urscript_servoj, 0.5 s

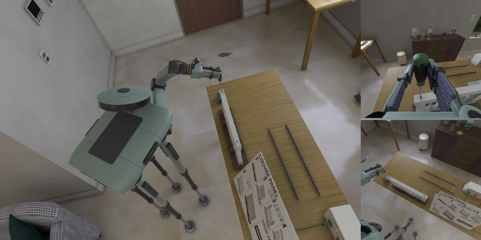R joints -39 88 34 128 89 73 -31, 584 -244 1224, 42 -84 -35, -89 -45 0, 32. Torso joints 615. Base. Camera -255 -758 2170, 40 47 -79, 47 -84 -26
servoj([-0.6807, 1.5377, 0.5929, 2.2376, 1.5544, 1.2807, -0.5370])
rq_move(188)
set_torso([0.615])
set_base([0.000, 0.000, 0.0000])

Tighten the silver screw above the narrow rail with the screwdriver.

servoj([-0.6683, 1.5652, 0.5732, 2.2062, 1.5398, 1.2912, -0.5357])
rq_move(255)
